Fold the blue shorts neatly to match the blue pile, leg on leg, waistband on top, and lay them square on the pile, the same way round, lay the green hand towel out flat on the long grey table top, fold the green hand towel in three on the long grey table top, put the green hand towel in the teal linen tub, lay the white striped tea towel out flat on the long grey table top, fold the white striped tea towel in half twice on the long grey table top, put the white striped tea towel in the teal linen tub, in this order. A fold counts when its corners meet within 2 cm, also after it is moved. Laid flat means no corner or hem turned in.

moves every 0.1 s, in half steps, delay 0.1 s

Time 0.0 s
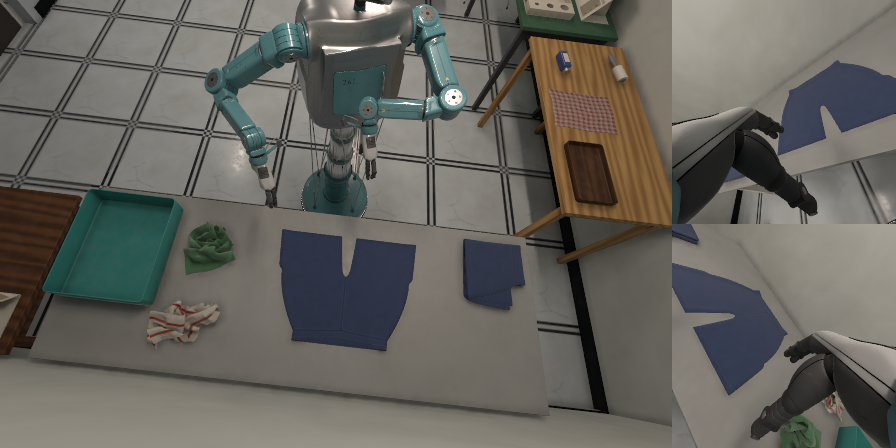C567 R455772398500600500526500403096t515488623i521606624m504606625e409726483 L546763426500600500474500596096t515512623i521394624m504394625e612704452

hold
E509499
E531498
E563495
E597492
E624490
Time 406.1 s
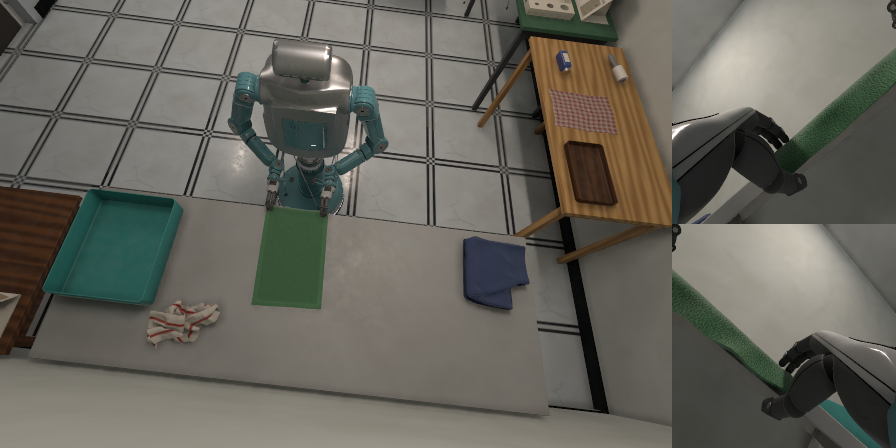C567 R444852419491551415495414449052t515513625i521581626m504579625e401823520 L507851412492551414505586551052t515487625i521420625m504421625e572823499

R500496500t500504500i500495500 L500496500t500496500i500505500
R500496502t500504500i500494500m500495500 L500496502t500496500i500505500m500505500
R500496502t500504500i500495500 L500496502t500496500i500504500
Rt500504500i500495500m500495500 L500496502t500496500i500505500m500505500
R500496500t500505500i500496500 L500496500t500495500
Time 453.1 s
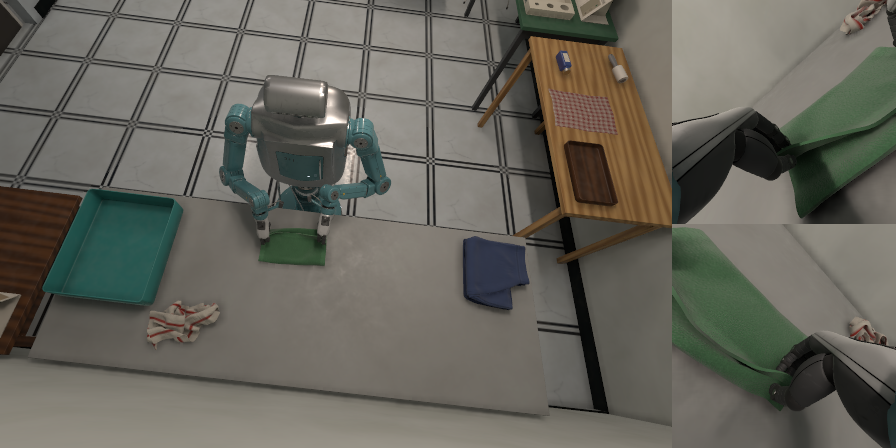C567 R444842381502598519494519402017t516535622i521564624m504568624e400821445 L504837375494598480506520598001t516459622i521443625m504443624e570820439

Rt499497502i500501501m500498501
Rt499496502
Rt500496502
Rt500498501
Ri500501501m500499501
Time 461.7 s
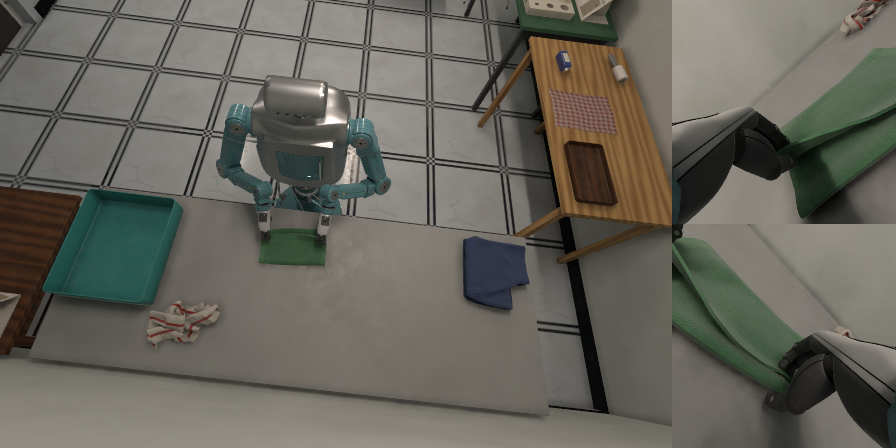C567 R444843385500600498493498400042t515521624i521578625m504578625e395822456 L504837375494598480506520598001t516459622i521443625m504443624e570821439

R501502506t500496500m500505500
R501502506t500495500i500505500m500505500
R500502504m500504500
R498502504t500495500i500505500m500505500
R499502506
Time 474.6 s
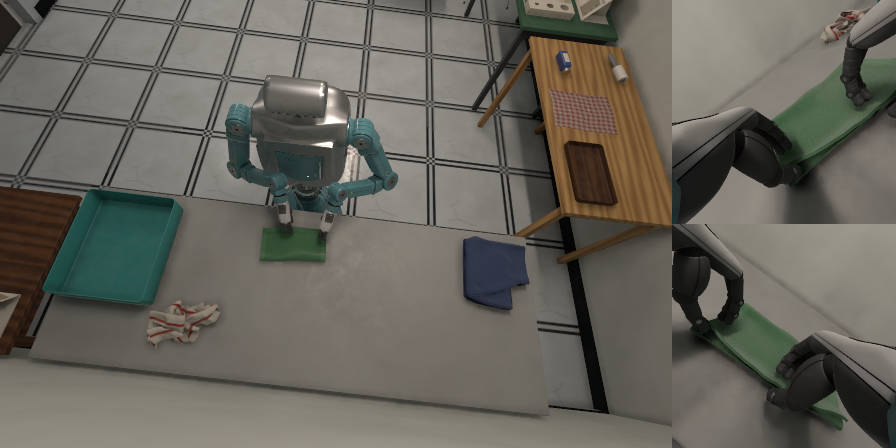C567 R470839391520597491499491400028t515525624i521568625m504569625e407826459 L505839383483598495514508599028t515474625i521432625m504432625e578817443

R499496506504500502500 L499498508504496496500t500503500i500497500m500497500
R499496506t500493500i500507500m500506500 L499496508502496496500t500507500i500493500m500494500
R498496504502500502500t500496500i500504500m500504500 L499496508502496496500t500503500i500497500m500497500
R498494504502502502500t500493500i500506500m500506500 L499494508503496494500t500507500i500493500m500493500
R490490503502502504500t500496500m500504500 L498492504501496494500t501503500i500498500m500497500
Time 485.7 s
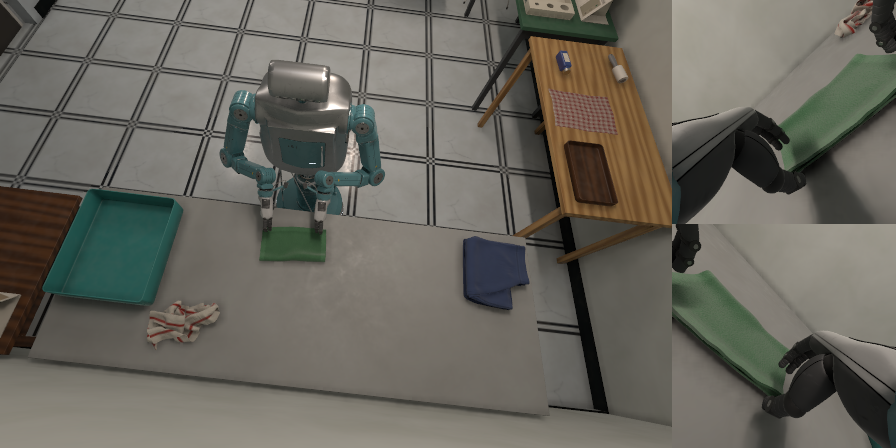C567 R446834391497598479498479402050t516515624i521579625m504580625e397822470 L501834389498598479503521598049t515485625i521421626m504421626e564822452

R500518478506498499500t500504500i500497500 L496518482506500499500t500499500m500501500e497496484
R498520480506500499500t499500500i501500500 L497520484504500502500
R501522488m500499500 L499522488504500500500t500499500i500501500
R501524494t500499500 L499524492
R500524498 L498524498500500500500
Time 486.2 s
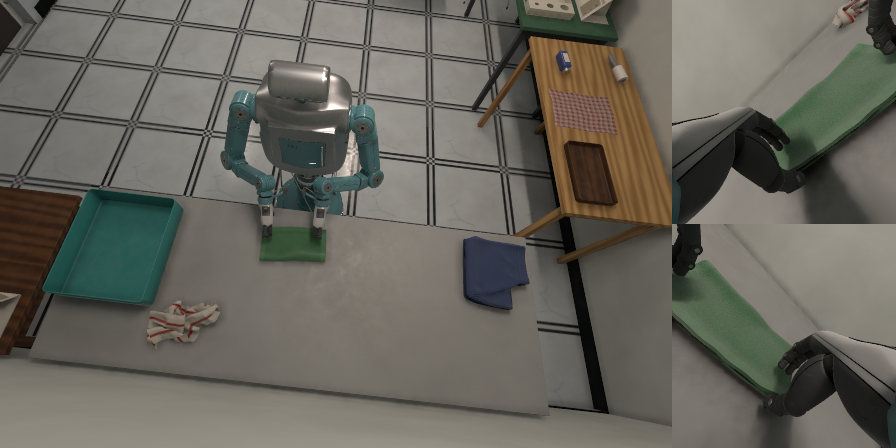C567 R446840386498599484498483401045t515517624i522577626m504577625e399822467 L500840385499599484502516599047t515484625i521422626m504422626e563822449

R500522498i499499500 L500522500i500501500m500501500
R500518500 L500518500t500499500
R500514500e492498503 L500514500498500500500
L500508500
Lm500501500
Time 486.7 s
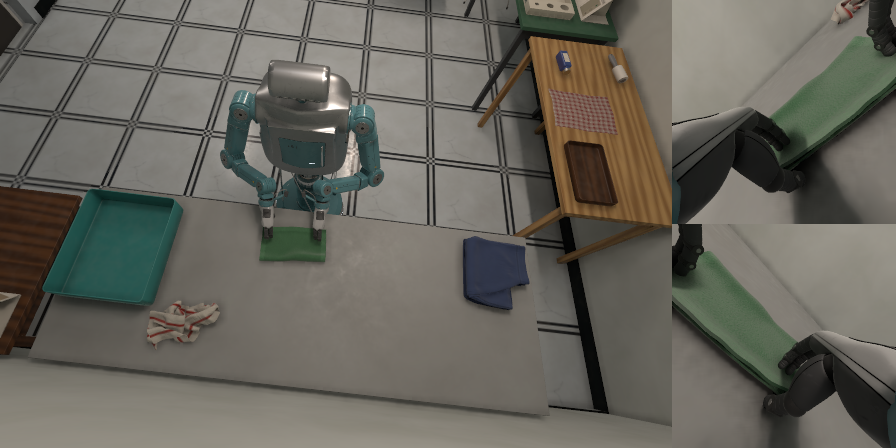C567 R446844386498599483498483401045t515517624i521577626m504577625e398822468 L500844385498598483502517598046t515484625i521423626m504423626e563822451

Lm500501499
Ri501500500 Li500500499
Rt500502500i500498500m500498500 Lt500498500i500502500m500502500
R500504498498500500500t500504500i500497500m500499500 L502506498498500500500t500496500i500504500m500502500
R500504496496500500500t500510499i500493499m500497500 Lt500490498i500507499m500503499
R500504496496500500500t501515497i500490498m500495499 L502506498496500500500t501484497i500510498m500505499
R500504496496500500500t501515497i500490498m500494499 L500506496496500500500t501485497i500510498m500506499
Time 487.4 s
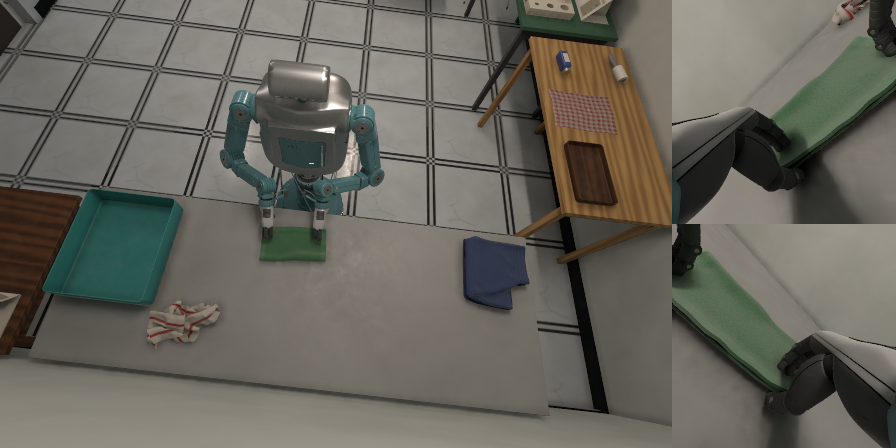C567 R446844385498598481498481402036t515523624i521572625m504575625e398822468 L500844384498598482502518598036t515477624i521428625m504426625e564822451

R500502498494500501500t501515497i500489498m500493499 L500504498496500500500t501486497i500511498m500507499
R500502498i500491498m500494499 L500504498496500500500t500490497i500509498m500506499
R500502496496500500500i500493499m500495500 L502504498496500500500t500493499i500507499m500506500
R499504494496500500500m500496500 L502504496496500500500m500505500
R500504496496500500500t500500501i500497500 L502506496496500500500
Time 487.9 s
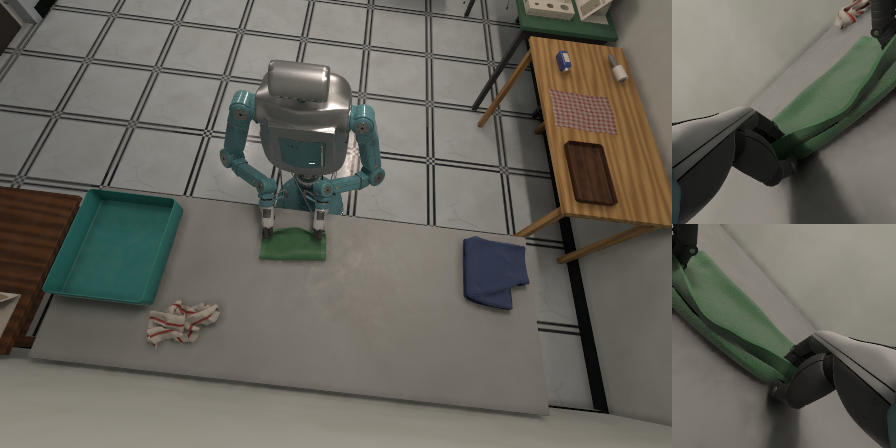C567 R446844384497597477498477403011t516538621i521562623m504566624e398822469 L500844383497597477502523597012t517463621i521438623m504434624e564822452

R498502496496500498500t499498501i500499500 L502506496496500498500t499500501i500503500m500503500
Rt499497502i500500501m500500501 Lt499502501i500501500
Rt499497501i500501501 Lt499503501m500502500
R500502498t499497501 Lt499502501i500499501
Rm500500501 Lt499502501m500501500
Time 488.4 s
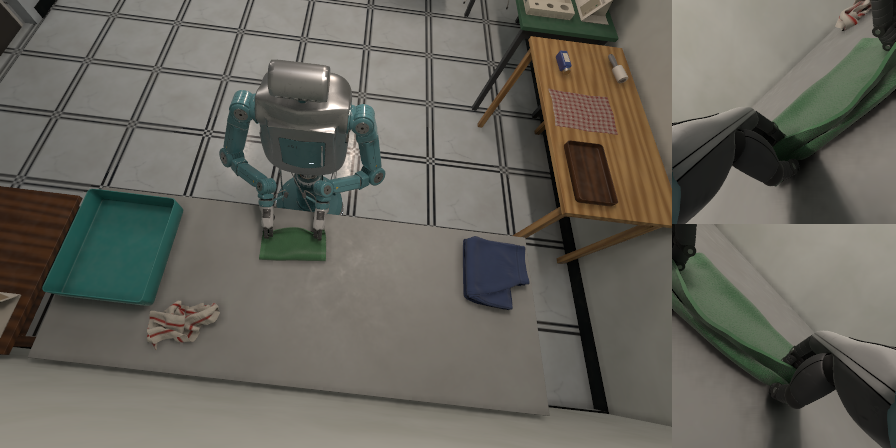C567 R446844384498597475498475403014t516534623i521561624m504564624e397822470 L500845383498597475502525597014t517466623i521439624m504435625e565822453

Lt499502501i500498501
Rt500499500
hold
R500504498498500502500t500499500 L500506498500498500500
R500504498492500503500t500498501i500502501m500501500 L500506498492498501500t499503501i500498501m500500501
R500504496486500501500m500500501 L500506498486500501500i500497501
R500504496484500501500t500498501i500502501 L502508498484500501500m500501501
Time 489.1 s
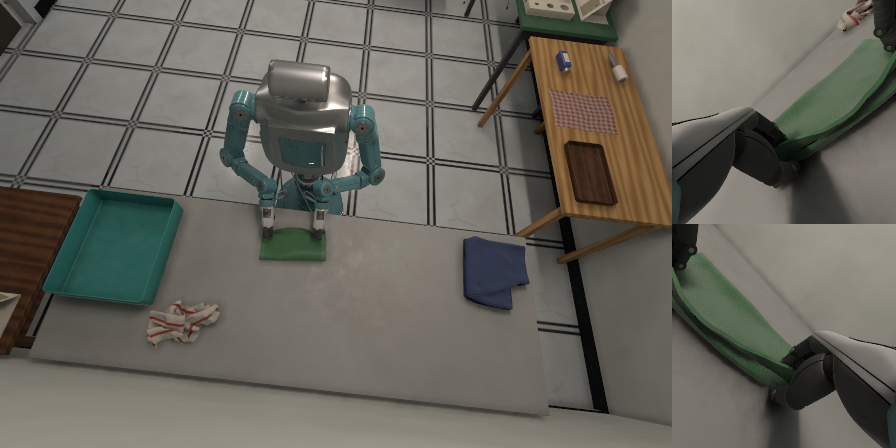C567 R446844384497596473499473404016t515531624i521562624m504564625e397822471 L500844383498596474501526596017t516469624i521439625m504435625e565822453

R500506496484502503500t500499500 L502508496484500501500t499501500i500499500m500501500
R500506498482502504500t500507499i500495499m500497499 L502508496484500501500t500494499i500505499m500503499
R500508500482500502500t501513496i499490497m500495498 L502510498484500501500t501487496i500509497m500505497
R500506500482500502500t502518494i499487496m500494497 L500508500482498502500t501483494i500512496m500506497
R500504500482500502500t501515494m500494497 L500506500480498502500t501486495m500506498
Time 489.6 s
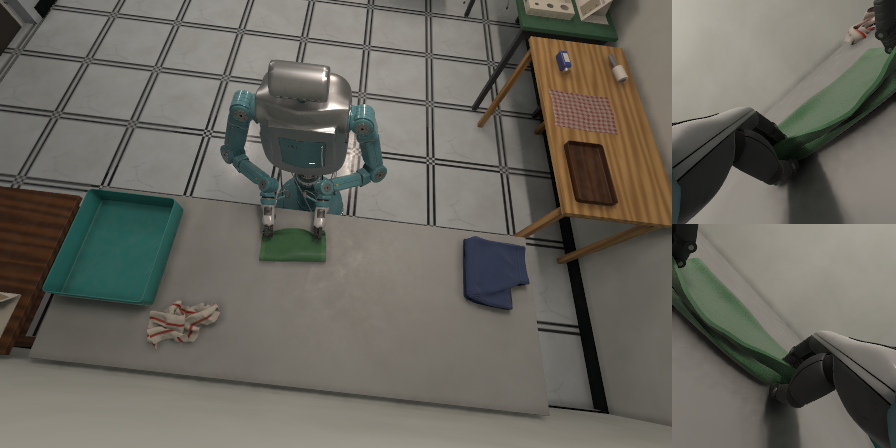C567 R446844383495591458499458409010t516536623i521560625m504562625e397823477 L500844382496591459501541591011t516464623i521440624m504437625e567823458

R498502502482500502500t501513495m500495498 L500504502482500502500e509498511
R498502502484500501500t501512496 L500504502484500501500
Li499509497
Ri500489496 Lt500488496
R500502498t501513495m501495498 Lm501505498
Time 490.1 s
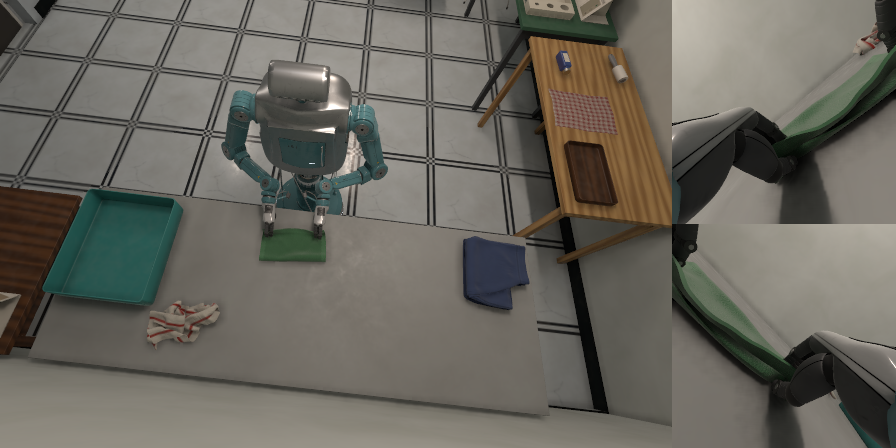C567 R446845383494584446499446416006t516539622i521559625m504561624e398823482 L500845382495584447500553585006t517461622i521442624m504439624e569823461

hold
Li499510497
Rm500494498
Lm500505498
Lt501487495i500510496m500506498
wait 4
R500496500498498500500 L500498498
R500492500 L502492498498500502500
R500486498500498498500 L502486498
R498482498 L500482498500502502500
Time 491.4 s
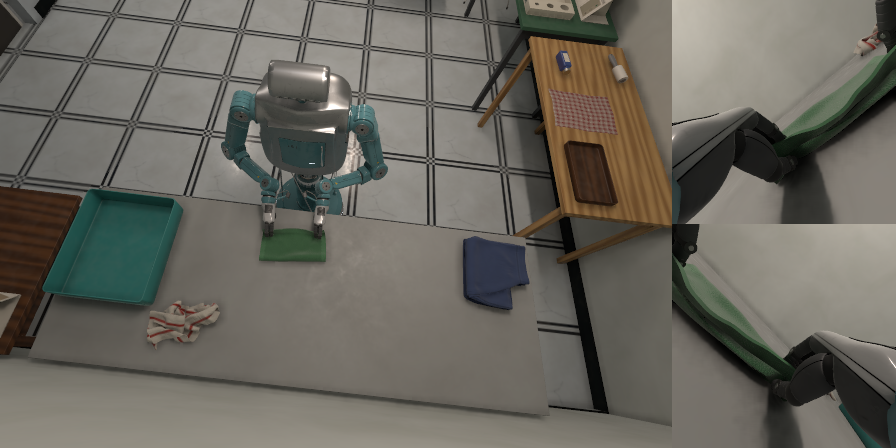C567 R446844383495584445500445416005t516540622i521559625m504561625e397823482 L500844382494584446499554584005t517461622i521442624m505440624e569823461

R498478496500498498500 L500478498500502502500
R500476496500498496500 L500476496500502504500i499511496
R500476496500498496500 L500474496
R500476496 L500474496500500502500
R499476494500500498500e491496485 L499476494500500502500
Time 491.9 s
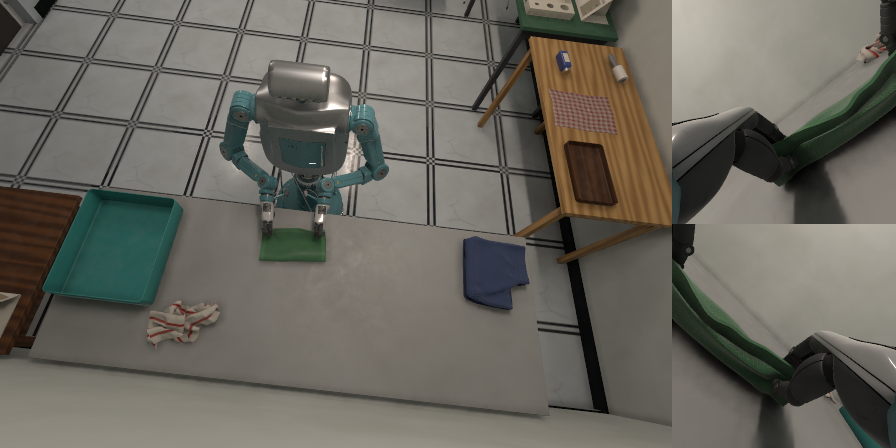C567 R446838382498584445500445416005t516540622i521559625m504560625e396822481 L500838381491584446499554584004t517461622i520442624m505441624e570822460

R499476492502500496500 L499476492502500504500
R499476490 L501476490
R499476490504498498500 L501476490504500502500
R499478490504498498500 L501478490504502502500
R499482492504500498500 L501482492504502502500e502494480
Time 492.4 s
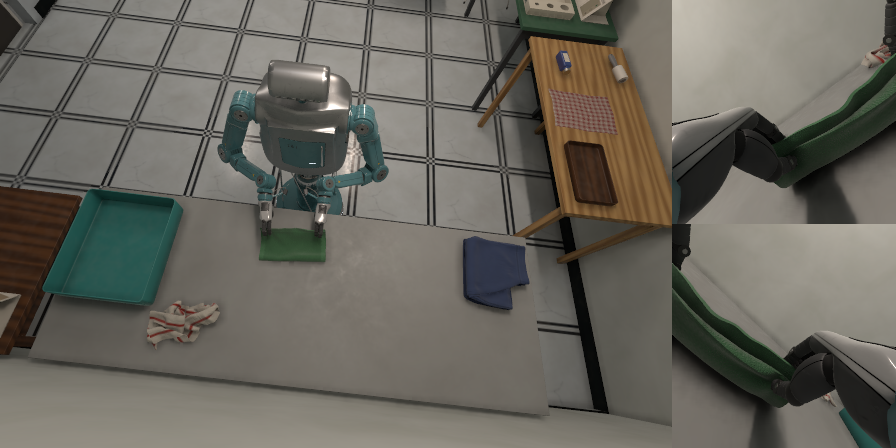C567 R446833380500584446499446416005t516540622i522559625m504560625e394821476 L500833379490585448498552585004t516461622i520442624m505441624e569822457

R499486492504500500500 L501486494
R501488494i499489496 L499488494502500500500
L500494496502500500500
R500498500500500498500
hold
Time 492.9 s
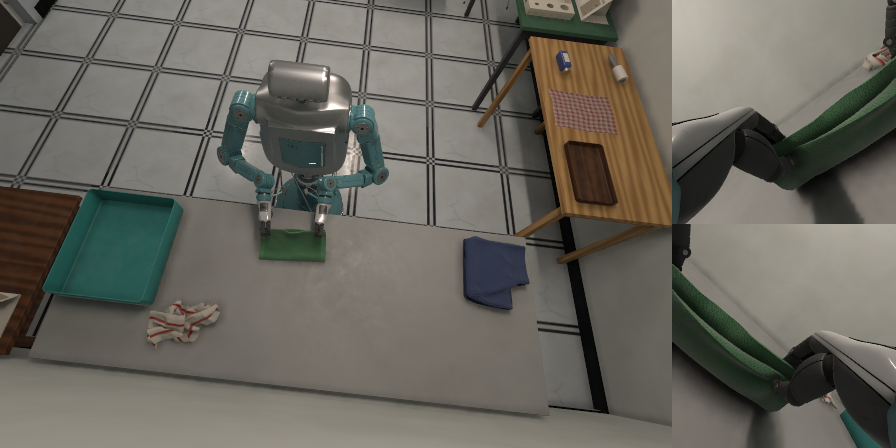C567 R446829378501586449499449414005t516540622i521559625m504560625e394821472 L500828377489586450499550587004t516461622i520442624m505441624e569821453

hold
R500500500 L500500500
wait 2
R499492492502500500500 L499494492502500500500
R499486486506500499500 L499486486506500499500
R498478480510500499500 L498478478508500499500
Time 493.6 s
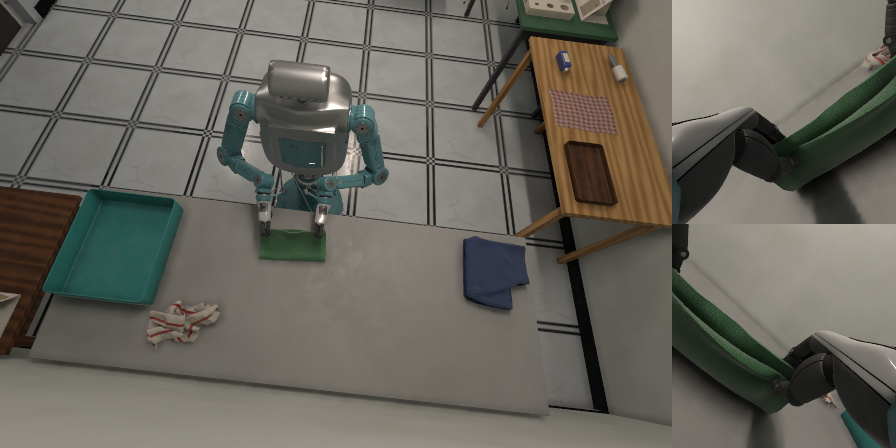C567 R446827377502587450499450413005t516539622i521559625m504560625e394821472 L500828376489587452499549587004t516461622i520442624m505441624e569821453

R498472474512500499500 L498472474510500499500
R495466470512502499500 L497466470512500499500
R495464468514502499500 L497464466514502499500
R495464468516500497500 L497462466516502499500
R495462468516500497500 L497460468516502499500
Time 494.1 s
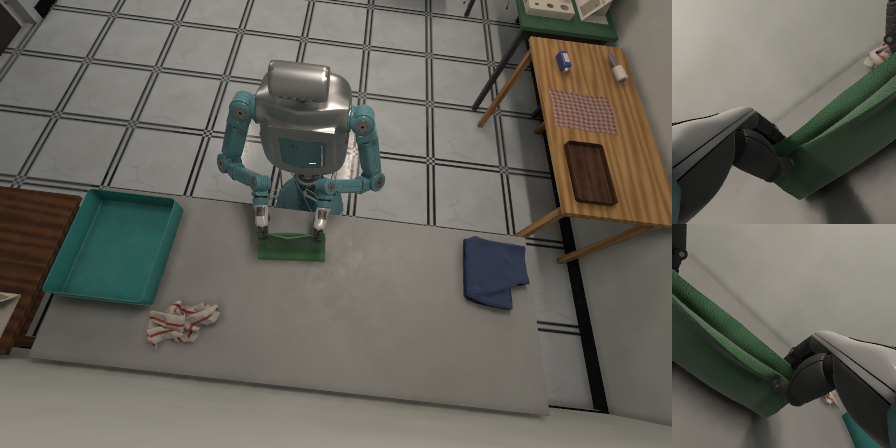C567 R445821371502591459497459409005t516539622i521559625m504560625e397819459 L499821370489591460499540592004t516461622i520442624m505441624e563819442

R495460470516502499500 L497460468518502498500t501486495e475474440
R495460472518502498500 L495460468518502496500e474470438
R495458472520502498500 L495458468518502496500
R493460472520502498500 L493458470518502496500
R494458472520502498500 L493458470520504496500
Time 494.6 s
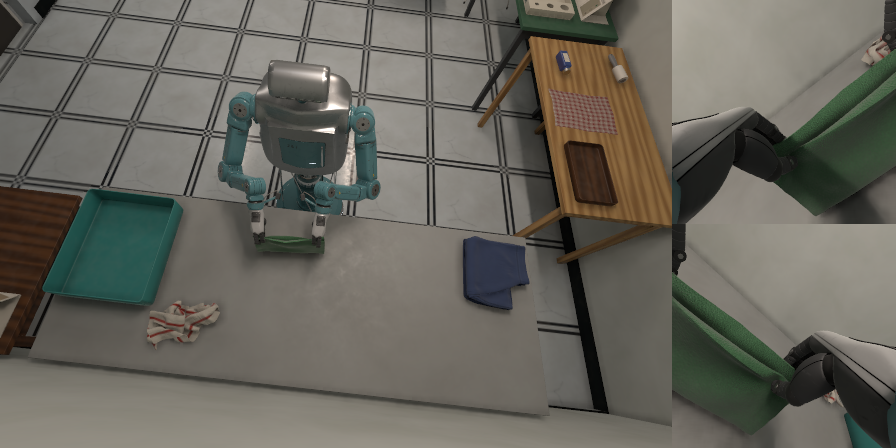C567 R444810364504597476496476403005t516539623i521558624m504560624e401812443 L498809362491597477502523597004t516461623i520443624m505441624e556812427

R492458475520502500500 L492458473520504496500e479450442
R492456479518502500500 L492458475518504496500e491442441
R495456484516502501500 L492456479516504497500e495438446
R495454490514502499500e508454457 L494454482514504497500m500505499e498440452
R495452494512502499500e496450460 L495452486512502499500e500440458
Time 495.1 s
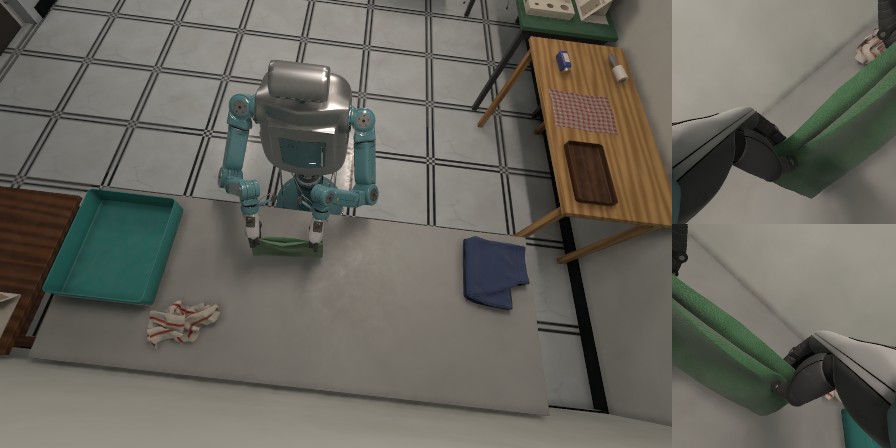C567 R442798359504600492494493400005t516538623i521558624m504559624e405802429 L496798356494600493506507600004t517462623i520443624m505442624e551799412

R496452496512504501500e491448463 L495452488510502499500t501485494e499442464
R495452494510504501500e497448466 L495452488510502499500t501484494i500511496e493446468
R496452496508502499500e495450470 L497452490508502497500m500504498e493448472
R498454496508502499500e490448473 L495452492508502497500e498446474
R498456498506502501500e486448477 L495456494e504446478
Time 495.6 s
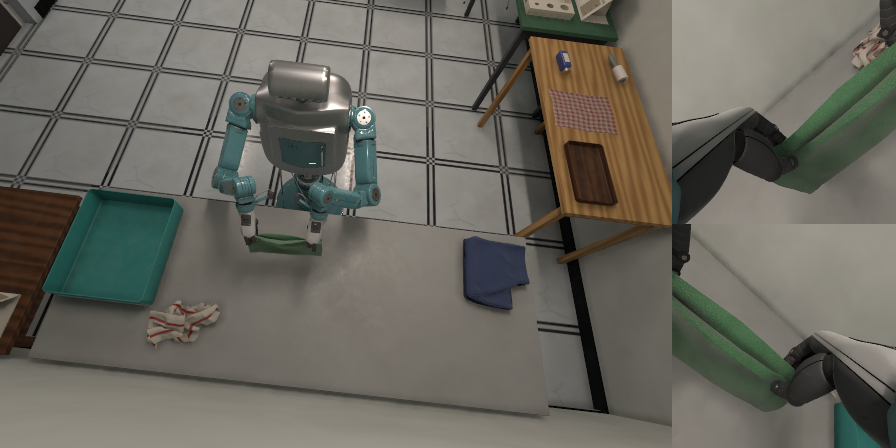C567 R441787358504600501492501400005t516538623i521558624m504559624e404789419 L495787353496600502508499600004t517462623i520444624m504443624e550784403

R496460498506502501500e486452483 L498460496504500500500e507450483
R498468498e489462487 L500468498e507460487
R498476500e491472493 L500476500502502500500e505472491
R498488500e494486497 L500488500e502486496
R500494500
